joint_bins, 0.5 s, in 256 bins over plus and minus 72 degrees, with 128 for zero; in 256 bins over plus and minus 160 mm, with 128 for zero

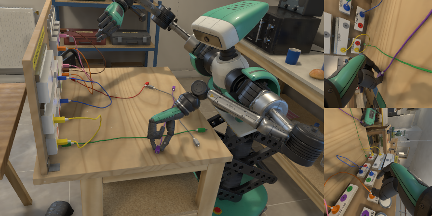R joints 145 39 -90 85 112 -56 -57, 649 -56 253, 73 2 -68, -3 100 0, 18, tips 15 23 124, 15 70 125, 6 43 74, -10 40 66, -21 39 60. L joints 139 92 -102 138 63 -76 14, 497 330 15, 20 46 -87, -91 42 1, 0, tips 15 -35 124, 16 -58 125, 6 -43 72, -10 -40 63, -21 -39 57. Torso joints 88. Base. Camera 715 1016 569, -26 -83 -50, -96 25 9

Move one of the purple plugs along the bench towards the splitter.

128 128 128 128 128 128 128 49 128 128 128 128 128 128 128 128 128 128 128 128 128 128 128 130 125 133 125 142 134 111 0 128 128 128 128 129 127 128 128 125 128 128 125 128 128 126 128 128 128 128
